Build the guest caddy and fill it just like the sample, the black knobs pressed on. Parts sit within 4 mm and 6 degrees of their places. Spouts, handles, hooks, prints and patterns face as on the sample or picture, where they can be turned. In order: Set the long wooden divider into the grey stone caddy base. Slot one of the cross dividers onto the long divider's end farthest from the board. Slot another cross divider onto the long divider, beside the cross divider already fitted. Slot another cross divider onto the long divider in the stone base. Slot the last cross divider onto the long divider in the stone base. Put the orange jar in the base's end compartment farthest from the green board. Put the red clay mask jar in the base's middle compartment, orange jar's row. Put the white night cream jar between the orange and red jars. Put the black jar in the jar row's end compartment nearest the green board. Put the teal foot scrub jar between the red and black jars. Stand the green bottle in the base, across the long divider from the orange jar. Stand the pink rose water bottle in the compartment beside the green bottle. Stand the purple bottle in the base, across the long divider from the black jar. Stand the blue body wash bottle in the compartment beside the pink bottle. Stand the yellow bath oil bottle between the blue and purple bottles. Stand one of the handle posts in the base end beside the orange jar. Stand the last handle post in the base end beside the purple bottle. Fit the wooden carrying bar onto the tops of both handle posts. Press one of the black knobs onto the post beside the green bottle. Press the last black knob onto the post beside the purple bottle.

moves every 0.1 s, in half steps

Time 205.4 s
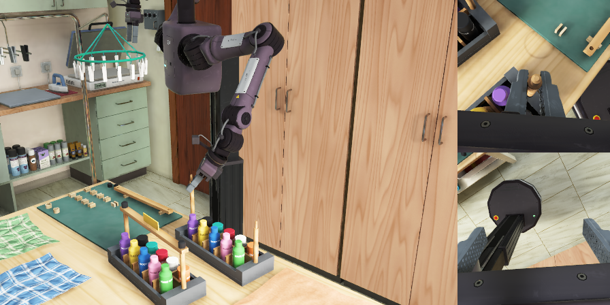C521 R387571799491599490462506592110e448523856 L462665606439579507512500599012e526551649

L500508502e501512498
L500518502
L499524502
L499524502
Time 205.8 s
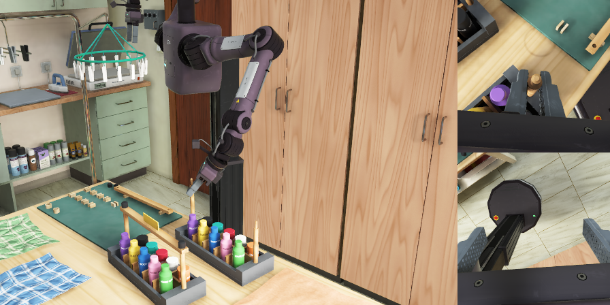C521 R387571799491599490462506592110e448523856 L462669606439579507512500599012e526553647

L499526502
L501534504
L500542502
L498550500
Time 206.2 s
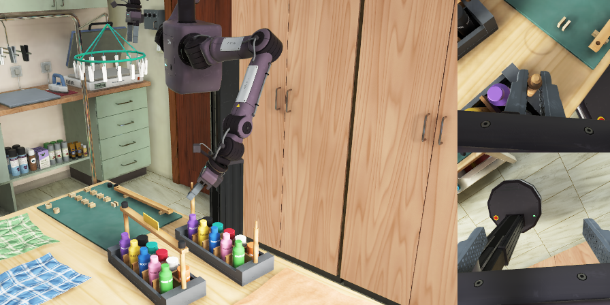C521 R387571800491599489462506592110e448523856 L462673606438578506512501599012e524556645

L498550500
L498546500
L500536500
L500526502
